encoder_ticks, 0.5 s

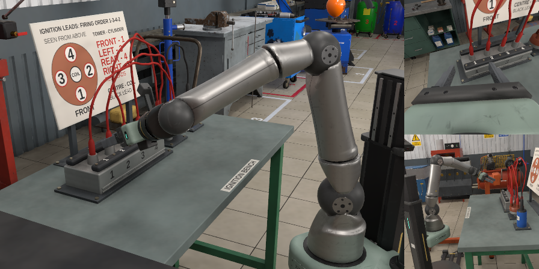R joints 38 9 29 107 -78 55 103, 532 -272 996, 32 -83 -45, -94 -35 0, 80. Torso joints 292. Base. Camera 832 754 1397, -43 -83 -35, -89 46 0
2480,2145,2380,3269,1161,2679,3218,80,292,0,0,2048

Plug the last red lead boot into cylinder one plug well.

2475,2138,2383,3268,1173,2688,3211,80,292,0,0,2048
